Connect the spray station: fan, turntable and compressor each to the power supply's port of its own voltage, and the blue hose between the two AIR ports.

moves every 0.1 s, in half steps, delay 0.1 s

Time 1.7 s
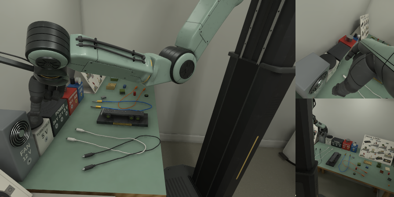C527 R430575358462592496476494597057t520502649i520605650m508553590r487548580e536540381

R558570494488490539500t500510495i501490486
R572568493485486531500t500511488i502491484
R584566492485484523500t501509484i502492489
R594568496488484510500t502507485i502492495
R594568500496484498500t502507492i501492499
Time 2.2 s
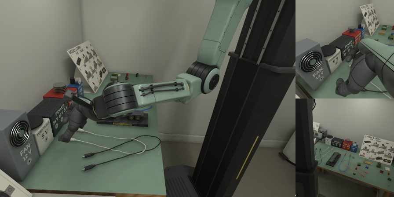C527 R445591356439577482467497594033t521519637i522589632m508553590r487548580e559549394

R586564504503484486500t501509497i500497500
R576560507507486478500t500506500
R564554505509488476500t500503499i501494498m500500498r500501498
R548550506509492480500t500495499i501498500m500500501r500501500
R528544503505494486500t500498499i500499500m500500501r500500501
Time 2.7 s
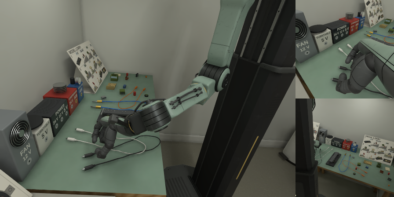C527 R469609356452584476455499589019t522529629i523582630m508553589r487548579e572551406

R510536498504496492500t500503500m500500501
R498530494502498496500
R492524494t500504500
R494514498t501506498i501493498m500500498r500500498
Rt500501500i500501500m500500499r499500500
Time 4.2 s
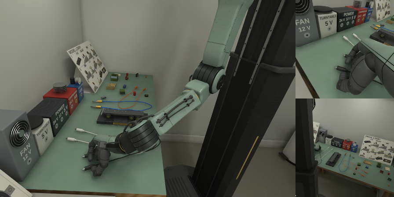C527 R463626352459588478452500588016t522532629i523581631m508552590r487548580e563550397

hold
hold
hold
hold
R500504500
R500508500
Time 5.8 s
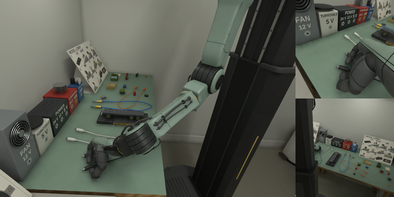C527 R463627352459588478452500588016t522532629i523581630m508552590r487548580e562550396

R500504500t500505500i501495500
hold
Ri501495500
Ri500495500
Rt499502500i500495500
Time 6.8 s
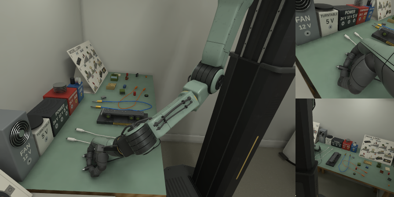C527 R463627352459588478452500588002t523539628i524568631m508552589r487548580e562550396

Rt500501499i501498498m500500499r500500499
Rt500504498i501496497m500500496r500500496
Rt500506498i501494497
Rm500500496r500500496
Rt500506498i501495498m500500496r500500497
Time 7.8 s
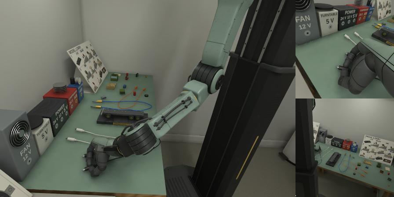C527 R463627352459588478452500588000t523540628i525566630m508553579r487549571e562550396

R500484502i501492497r500501497
R498464500i501493497m500501498
R498452500t500504498i500496498r500501498
R498452500
R496458498500502502500r500501500
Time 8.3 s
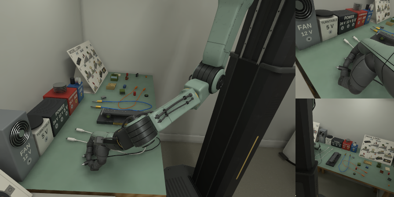C527 R462618352459588478452500588001t522540628i525566631m508554576r486551567e564551398

R494462496498506504500t501506498
R486456495497512512500t501505498
R478446495493516518500t501504499i501497499
R478450495493518520500
R480460495495516518500
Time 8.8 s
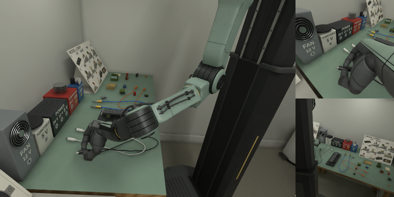C527 R458605351446581479463499593001t522540628i525566631m508554576r486552568e563550397

R484472495497512514500t501505498i500496498
R486474495495512512500t501504498
R478460493493520516500
R469446487493528520500m500500501
R463446484495534516500
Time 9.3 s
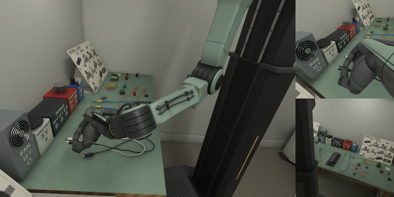C527 R452596350433572484477500597001t523540628i525566631m508554576r486552568e560550393

R461454484498536510500
R467460485500532504500t501505498i501495497m500500499
R478468489500526502500t501506498i501494497
R490482494500514500500i501495498
Rt501504498i501497498
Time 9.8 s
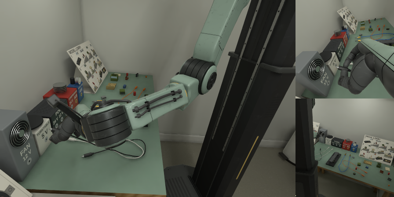C527 R444584347426567503505500600000t523540628i525566631m508554576r486552568e547543378

hold
Rm500500501
hold
R500508500e500508498
R500522500e500522498
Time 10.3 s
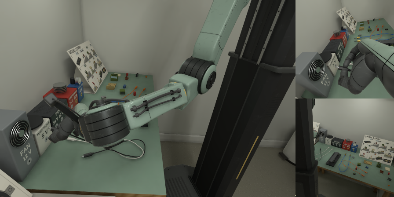C527 R444585347426567504505500600001t523540628i525566631m508554577r486552568e546543377

R500538500e498534498
R498548500e498538498
R498548500e498540498
R500540500e500540500
R502538500e500540500
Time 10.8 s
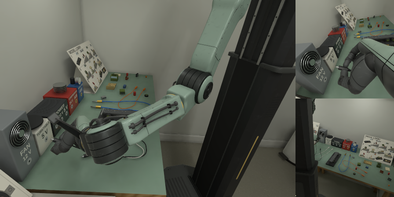C527 R444596347426567504505500600001t523540628i525566631m508554577r486552568e545551376

R502538500e500540500
R500540500e500540500
R500538500e500540500
R500532500e500540500
R500518500e500532500
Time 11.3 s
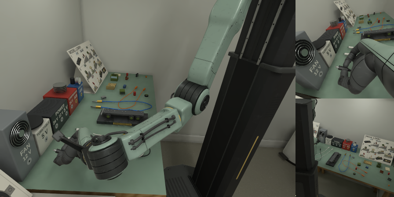C527 R444607347426567504505500600001t523540628i525566631m508554577r486552568e545562377

R500504500
hold
hold
hold
R500500500500500498500
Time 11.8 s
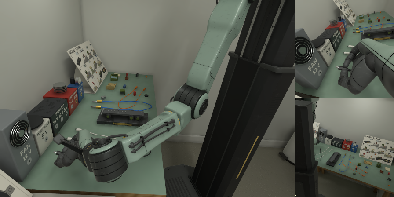C527 R444608347426567504505500600001t523540628i525566631m508554577r486552568e546566377

R498500502501502488500
R494500502501502476500
R490502500499500466500
R488504499498500460500
R484512497499500466500
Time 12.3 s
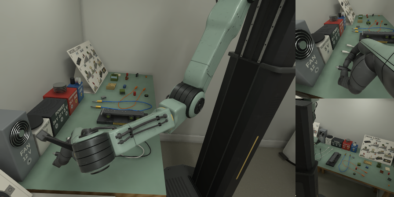C527 R443609347441581504506499600001t523540628i525566631m508554577r486552568e541564374

R478522497497498478500
R480526499498498490500i500497499
R482524501500500496500t501505498i500496498
R480528501t501506498i500495498m500500499
R476528501t502505498i501496498
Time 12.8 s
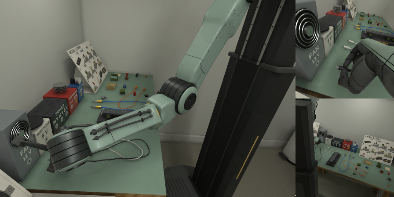C527 R438615346453588503505499600000t523540628i525566631m508554577r486552568e532558370

R472520501t501506498i501495498
R472508499t501506497i501494497
R484502499t501507497i501493496
Rt501506497i501494497
Rt501503499i501497499r500500499
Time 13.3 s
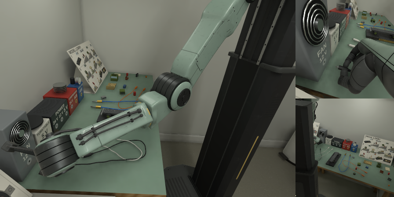C527 R432619346453588503505499600000t523541628i525566631m508554576r486552568e526554367

hold
Rm500500501r500500501
R498500500i500496498r500500501
R492498502
R484498505500500498500
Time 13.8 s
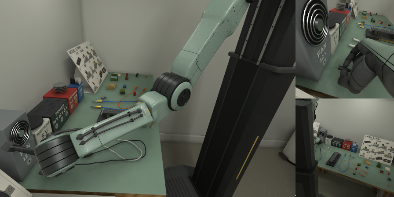C527 R432619346453588503505499600000t524540629i525566631m508554577r486552568e526553367

R478498505
R476498503500500498500
R478498503
R478498503500500498500
R480498501
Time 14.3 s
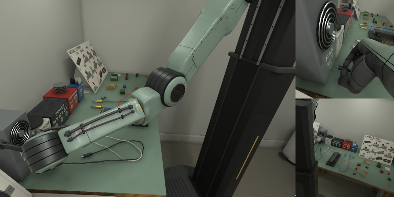C527 R426619347455589503505499600000t524540629i525566631m508554577r486552568e520549366

R482498501
R486500501
R488500501
R490500498
R490500500t501504498
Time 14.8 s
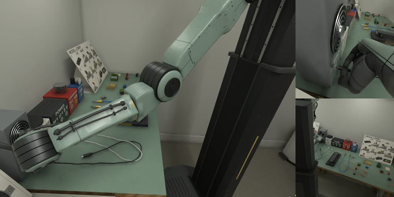C527 R422619347455589503505499600000t523540628i525566631m508554577r486552568e516544364

Rt501505498i501495497
Rt501506498i501494497m500500499
Rt501507497i501493496
Rt501508497r500500499
R496498500t502511495i502490494
R494498498t503517491i504484490m500500501r500500501
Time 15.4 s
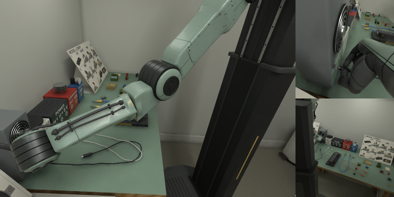C527 R421619347455589503505499600000t523540628i525566631m508554576r486552568e515544364

R490496498t503520489i504481487r500500501
R486496499t503522488i504480487
R484496499m500500499r500500499
R482496501
R480496501i504479486
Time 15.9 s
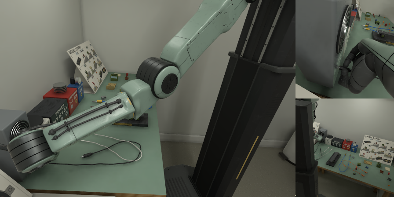C527 R420619347455589503505499600000t522542628i525566632m508554576r486552568e513542363

R482498501
R480498501
hold
R482498501498500500500t505520489
hold
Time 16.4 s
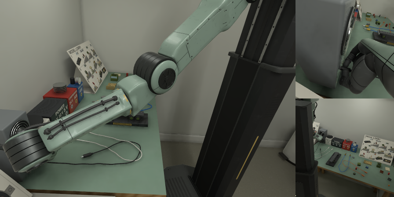C527 R419618347456589503505499600000t520542628i525567632m508554576r487552567e511538361

hold
R488498501
R492498500
R496498500
R500498502
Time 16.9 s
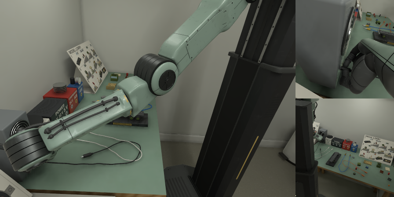C527 R419618347456590503505499600000t520542628i525567632m508554576r487552567e511540362

R504498502
R506498502
hold
hold
Rt503516491i503484489
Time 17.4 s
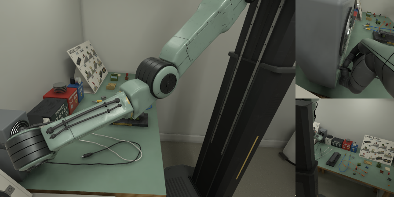C527 R419618347455590502505500600000t521542629i525566632m508554576r487552567e513542363

R500498500t501506498i501494497
Rt500499500i499500500
Ri500501500
Rt500499500i500501500
R502500500t500499500i500501500
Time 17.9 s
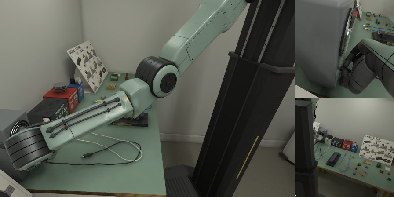C527 R419618347455589503505500600001t521541629i525567632m508554576r487552567e513541363

R510488500t500496500i499503500
R518472499t501494500i499509499m500499504r500499503
R526464499t501492500i499511498m500499507r500499506
R530462501t501495500i499507499m500501508r500499506
R528470505502500502500t501499500m500500507r500499507
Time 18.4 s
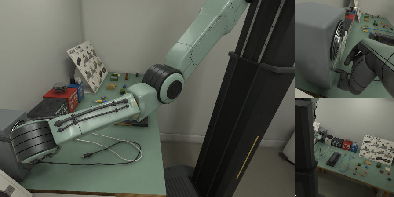C527 R424612347456590502505500600013t522533629i523577631m508553581r487550572e518547365

R522478511502502506500t500502500m500500506r500499506
R525484531503504514500t500502500m500499505r500499505
R530488551501504520500i500500499
R526492557501504522500r500499501
R520496551503506522500
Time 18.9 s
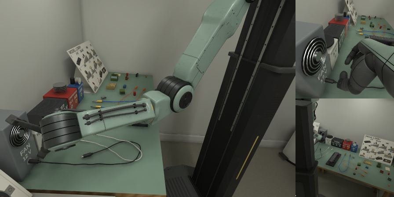C527 R431606355446584504507500600012t522534629i523578631m508552589r487549580e530558373

R514500541503504518500
R512500536503504514500
R518498549503504512500
R527498569503506512500
R534502583502508504500
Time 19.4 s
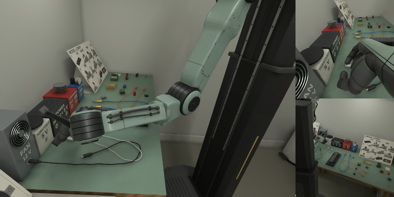C527 R436605371434574508512499599012t522535629i523578630m508552589r487548580e543568385

R536508583500508496500
R529510567500506490500
R522510549499504488500
R515510533499504488500
R515512527499504488500
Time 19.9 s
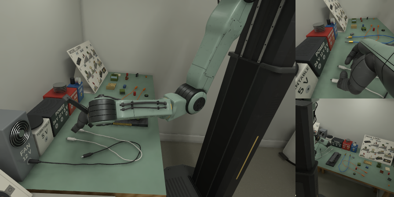C527 R443607387440579510516499599012t522535629i523578630m508552589r487548580e550571393

R520514535497504484500
R524522545495504480500
R516528541495502482500
R505530530497502488500
R495530516
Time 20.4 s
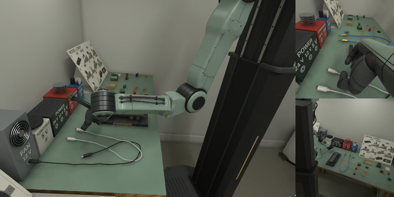C527 R448613397452588509518500598012t522535629i523578630m508552589r487548580e551572397

R490528506500500498500
R492516500
hold
hold
hold
R482512503500502500500
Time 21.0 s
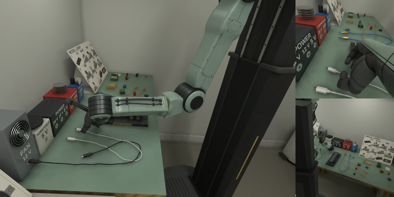C527 R447618398454588509519500598012t522535629i523578630m508552589r487548580e550572397

R466526507
R460532510500504500500
R464532508
R476528505
R490522502
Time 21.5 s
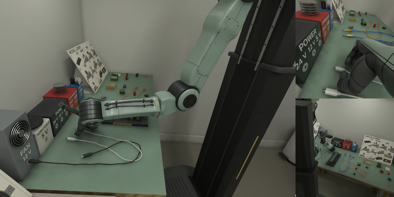C527 R439625400454588510521500598012t522535629i523578630m508552589r487548580e542569395

R498512500
hold
hold
Rt499500501i500499501
Rt500504501i501496501
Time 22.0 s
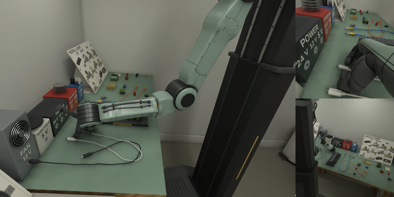C527 R437627400454588510521500598011t523535628i523578630m508552589r487548580e540569395

Ri501495500
Ri501495500
Rt499502500i500495500
Ri500495500
Rt499502500i500495500
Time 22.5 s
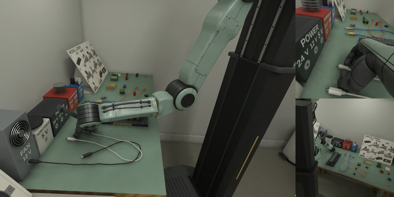C527 R437627400454588510521500598004t523539629i524572631m508552589r487548580e540569394

Rt499503500i501495500
Rt499500500i500499500
Rt499501499i500499498
Rt500503498i501497497m500500497r500500497
R502500500t500506498i501494497m500499496r500500496
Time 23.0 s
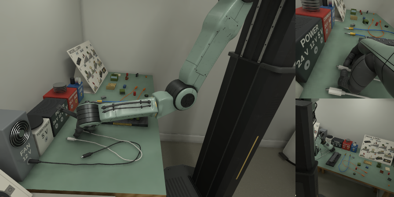C527 R437627400454588510521500598001t523540628i524568631m508552589r487548580e540569394

R502484500t500507497i501493497m500500496
R500464500t500506498i501495498m500500496r500500497
R500454500t501504499i501496499m500500496r500500497
R500454500m500500496r500500497
R498460502m500500496r500501497
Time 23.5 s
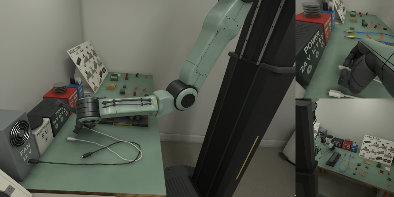C527 R438620400454588510521500598000t523541628i525567630m508552582r487548574e541569395

R498462506t500504499m500500496r500501497
R499452514500498500500t500503499i500497498m500500497r500501497
R499442520500496500500m500501498
R501446520500494500500t501504498i501496498r500501498
R503456520500496498500t501505498i501495498m500501499r500502498
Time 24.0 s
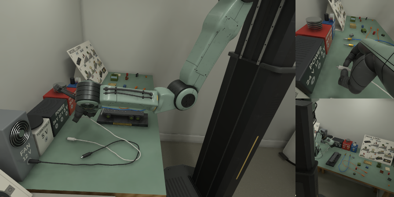C527 R437606403454588508519500598000t522541628i525567631m508553577r487550569e542569396

R501468518500496500500t501506498i501494497m500501499
R501474516500496500500t501505498i501495497
R505476526500496500500t500503499i500497498
R508478536500494500500
R510496538502492500500
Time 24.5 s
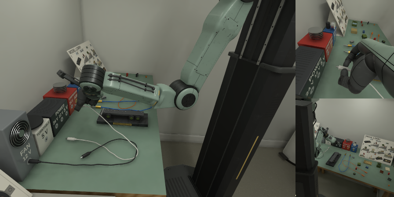C527 R438598408454589506515501599000t523541628i525567630m508554576r487552568e543570398

R509512534502492502500t501503499r500500501
R507520524502494502500
R505524518500496500500
R501534518500496500500
R501546520502496502500
